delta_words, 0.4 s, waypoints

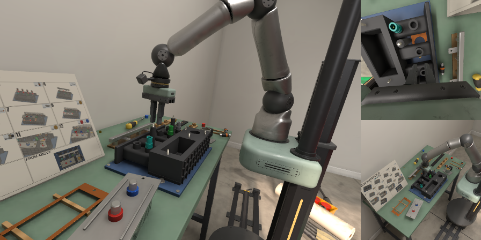R -69 176 625, -2 100 -1, -87 -1 49, 18. Base. Camera 311, 3 26 97, 99 -12 0

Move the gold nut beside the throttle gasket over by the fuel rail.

R right 6 down 34 away 4 tipaway 1 ccw 4 B500501500
